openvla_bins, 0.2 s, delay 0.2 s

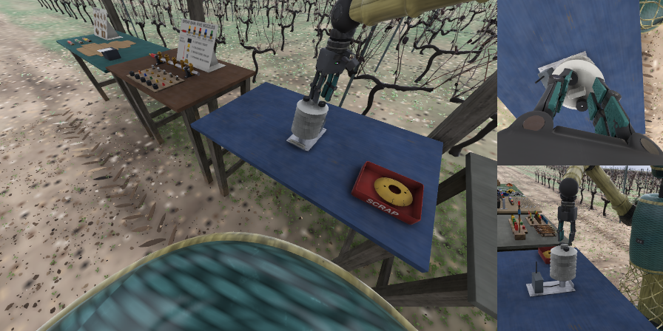R 272 -268 628, 0 65 76, -97 19 -16, 40. Base. Camera 557, 0 -65 -76

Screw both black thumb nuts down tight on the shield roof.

134 128 128 128 94 88 90 128 128 128
